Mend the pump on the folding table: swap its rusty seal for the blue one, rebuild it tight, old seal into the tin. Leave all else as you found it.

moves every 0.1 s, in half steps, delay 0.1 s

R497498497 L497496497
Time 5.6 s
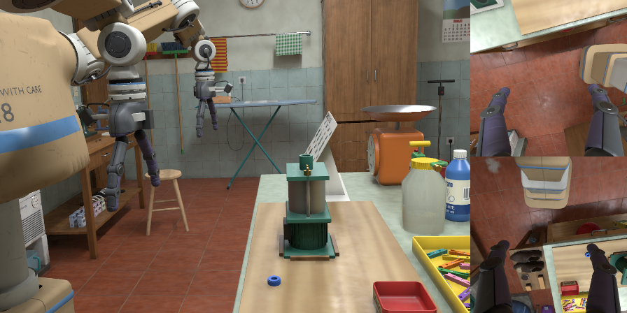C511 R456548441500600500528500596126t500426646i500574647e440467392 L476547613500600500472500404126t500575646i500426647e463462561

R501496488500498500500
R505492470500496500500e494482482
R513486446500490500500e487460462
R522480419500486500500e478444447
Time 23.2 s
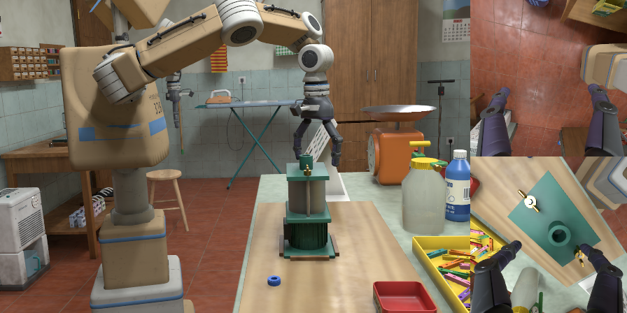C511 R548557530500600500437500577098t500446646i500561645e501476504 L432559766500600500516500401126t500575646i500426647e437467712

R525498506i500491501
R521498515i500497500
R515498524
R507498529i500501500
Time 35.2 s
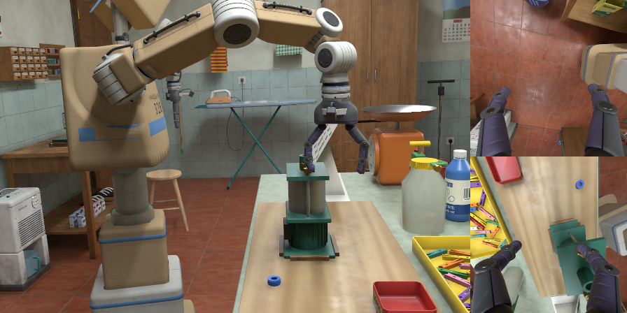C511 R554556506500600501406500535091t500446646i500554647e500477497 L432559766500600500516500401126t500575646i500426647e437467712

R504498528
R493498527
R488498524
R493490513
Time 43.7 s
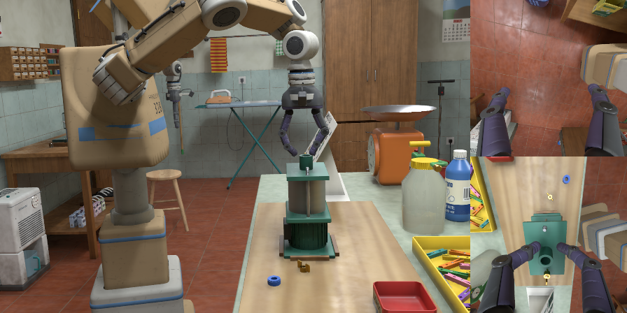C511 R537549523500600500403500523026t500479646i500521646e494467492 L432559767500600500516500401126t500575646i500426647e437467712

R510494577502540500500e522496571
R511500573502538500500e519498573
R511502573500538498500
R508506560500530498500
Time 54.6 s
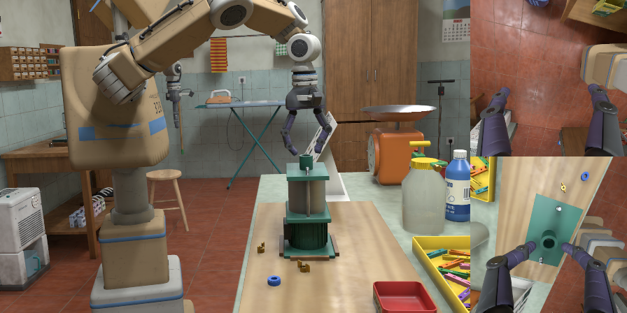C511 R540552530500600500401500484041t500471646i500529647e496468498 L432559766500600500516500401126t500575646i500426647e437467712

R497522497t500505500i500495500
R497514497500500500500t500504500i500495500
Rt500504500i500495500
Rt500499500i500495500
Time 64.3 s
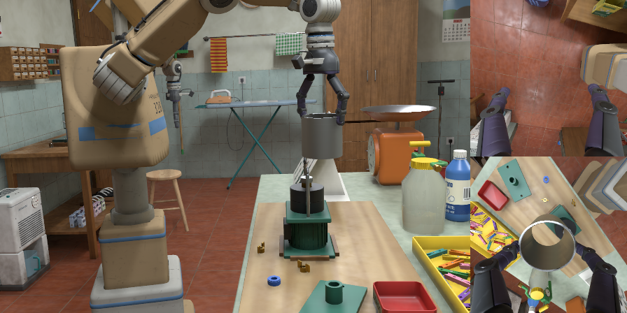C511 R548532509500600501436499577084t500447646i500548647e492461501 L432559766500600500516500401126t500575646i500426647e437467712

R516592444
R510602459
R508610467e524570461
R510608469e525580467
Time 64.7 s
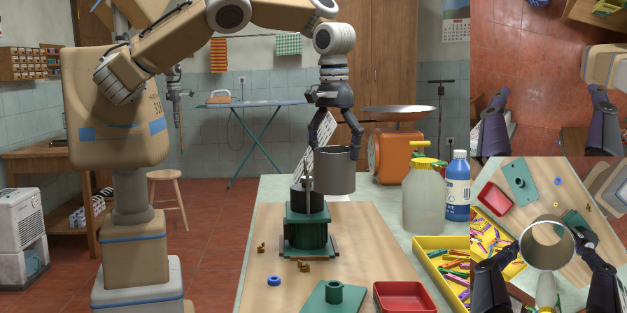C511 R551553500499600500436499577084t500447646i500548647e497472493 L432559766500600500516500401126t500575646i500426647e437467712

R510608467e525584475
R508608467e522584485
R508600469e518580492
R507592473
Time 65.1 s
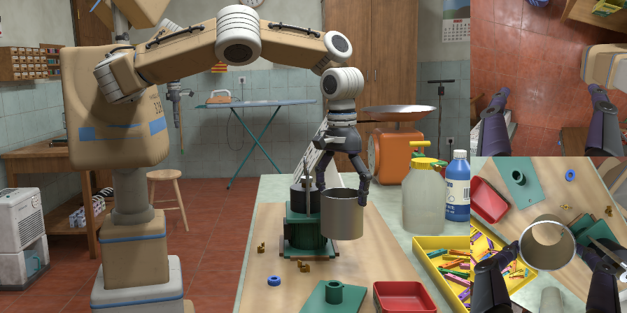C511 R554575493499600500437499577084t500447646i500548647e501489489 L432559766500600500516500401126t500575646i500426647e437467712

R504574483
R500560490e509552506
R499544496e507542506
R497534497e506530508
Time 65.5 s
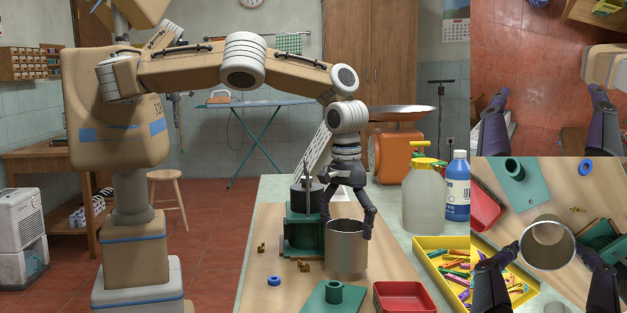C511 R554589491499600500437499577084t500447646i500548647e503500489 L432559766500600500516500401126t500575646i500426647e437468712

R498518500
hold
hold
hold
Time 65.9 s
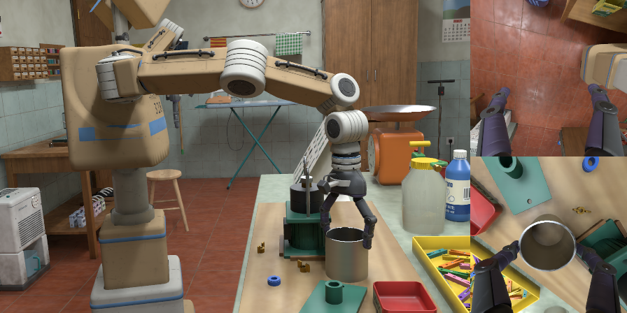C511 R555592491500600500437500577084t500448646i500548647e503501490 L432559766500600500516500401126t500575646i500426647e437467712

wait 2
Rt500508500i500488500
R496496499t500499500i500500501
R496494499t500498500i500502500
R497490497t500496500i500504500
R497478497t500492500i500509500
R496462499t500506501i500495500
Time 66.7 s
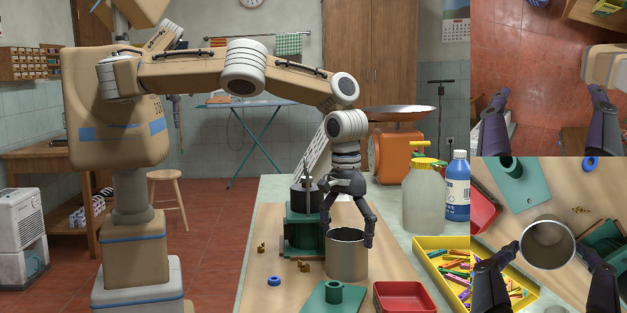C511 R555590491500600500437500577092t500444646i500552647e503500489 L432559766500600500516500401126t500575646i500426647e437467712

R495438503500502500500t500517500i500490499
R492422506500504500500t500516500
R490406516500506500500i500489499
R486398523500508500500i500488500
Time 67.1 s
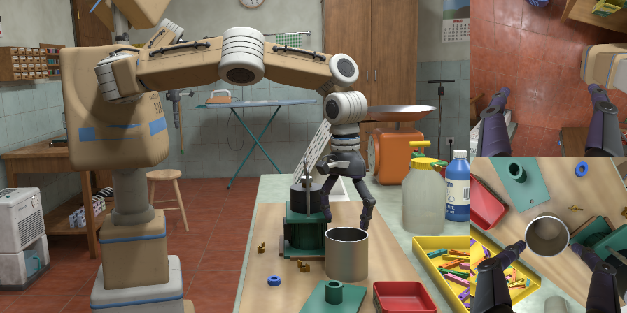C511 R554578492500600500438500578071t500457646i500544646e501491488 L432559766500600500516500401126t500575646i500426647e437467712

R484392531500510500500t500502500i500488501e488434514
R481400535500512502500t500505500i500488501e487428526
R475416550501518502500t500511500i500494500e487434528
R469438567501524502500t500512500i500494500e486444525
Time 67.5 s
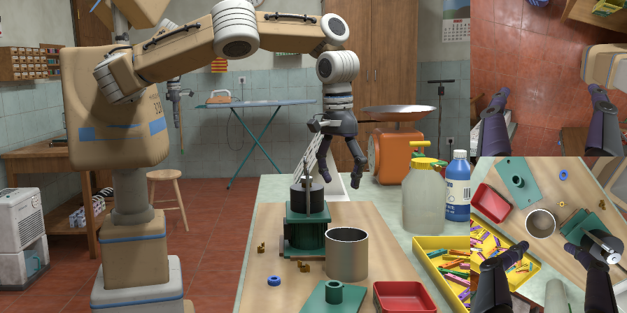C511 R552557499501600500444501583052t500461646i500530647e498477490 L432559766500600500516500401126t500575646i500426647e437467712

R463464584500528502500t500501499i500497499e490460524
R461480593500530500500t500504499i500488498e496472526
R460486597502534500500t500505500i500498500e501480531
R461494593501532502500t500506499i500496499e504486536
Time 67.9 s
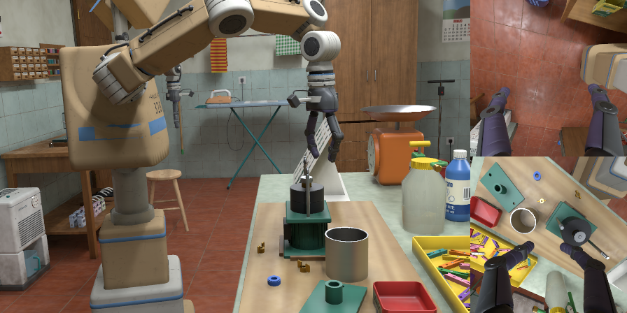C511 R545550517501600499462501593037t500469646i500523646e496469494 L432559767500600500516500401126t500575646i500426647e437467712

R470524571502524500500t500503500i500504501e512506528
R482556541502514500500e518528511
R491560512
R496542501i500501500
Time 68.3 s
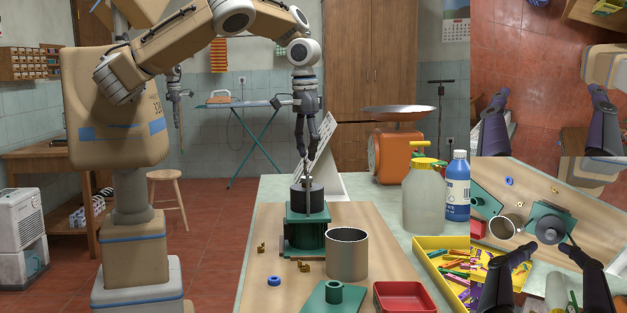C511 R540556530500600499477501597034t500474646i500525647e499472497 L432559767500600500516500401126t500575646i500426647e437467712

R499522498
hold
hold
hold
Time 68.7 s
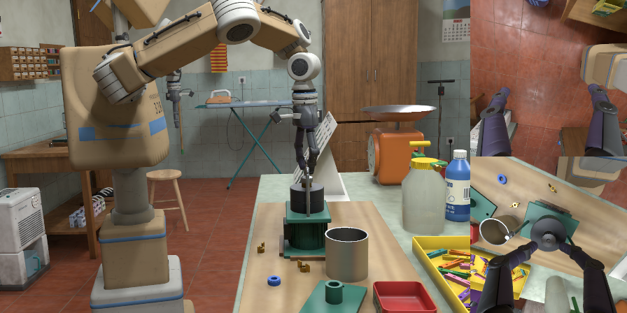C511 R540561530500600500477500597035t500474646i500525646e499474497 L432559766500600500516500401126t500575646i500426647e437467712

R497512497
R497526497
R499532498
R499526498t500504500i500495500
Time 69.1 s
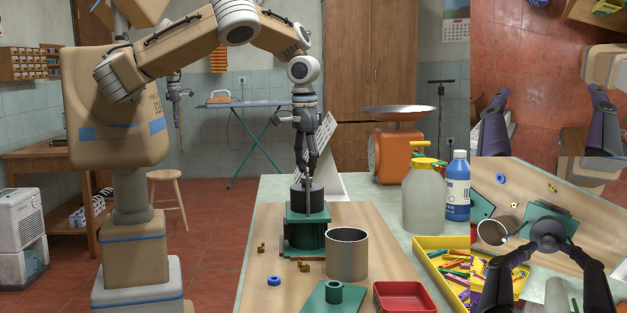C511 R540565530500600500477500597035t500474646i500525646e500477496 L432559766500600500516500401126t500575646i500426647e437467712

R497516497
R497506497t500504500i500495500
Ri500499500
Rt500504499i500494498
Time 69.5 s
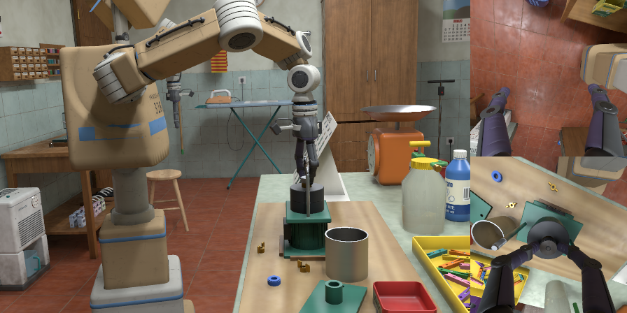C511 R540568530500600500477500597026t500478646i500521647e501478496 L432559766500600500516500401126t500575646i500426647e437467712

Rt500510497i500485495
Rt500515494i500477490
R499498498500494500500t500515494
R499498498500454500500t500516494i500477491
R499496498500412500500
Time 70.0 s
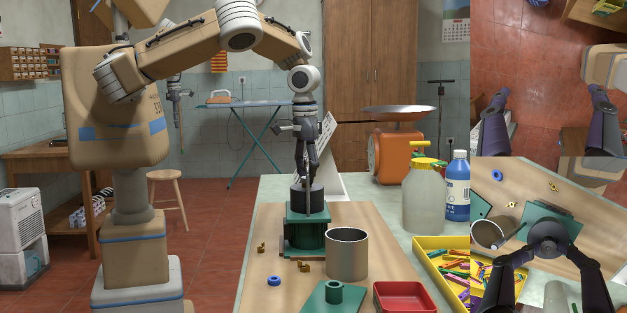C511 R540568530500600500466500594021t500480645i500518646e501478496 L432559766500600500516500401126t500575646i500426647e437467712

R499496498500388500500i500478491
R499496498500386500500e501502502
R498496500500384500500
R498498500502384500500e502506500
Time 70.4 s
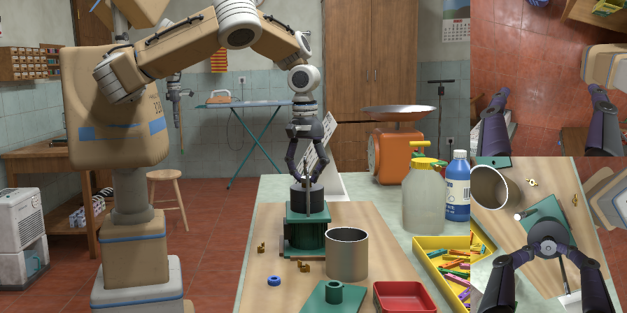C511 R540568530500600500405500531021t500481645i500518646e500477497 L432559766500600500516500401126t500575646i500426647e437467712

R498496500500382500500
R499496498500382500500e501504502
R498496500500382500500
R498498500500382500500t500511496i500482493e501504502
